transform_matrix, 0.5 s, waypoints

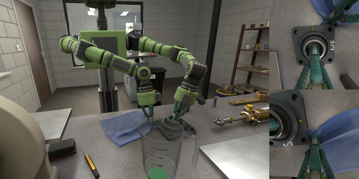R 517 158 15, 29 6 -96, 50 -86 9, 2. L 566 252 40, 1 -33 -94, -87 -47 15, 2. Camera 1049 -37 372, -92 21 -32, 24 97 -3
right matrix: 0.820 0.496 0.285 0.517 0.500 -0.864 0.063 0.158 0.277 0.091 -0.956 0.015; gripper: 0.002
left matrix: 0.493 -0.870 0.012 0.566 -0.818 -0.468 -0.334 0.252 0.297 0.155 -0.942 0.040; gripper: 0.002

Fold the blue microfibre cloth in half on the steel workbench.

right matrix: 0.848 0.465 0.255 0.494 0.468 -0.882 0.052 0.164 0.249 0.075 -0.966 0.000; gripper: 0.000
left matrix: 0.492 -0.870 0.011 0.563 -0.818 -0.467 -0.335 0.254 0.296 0.156 -0.942 0.039; gripper: 0.000
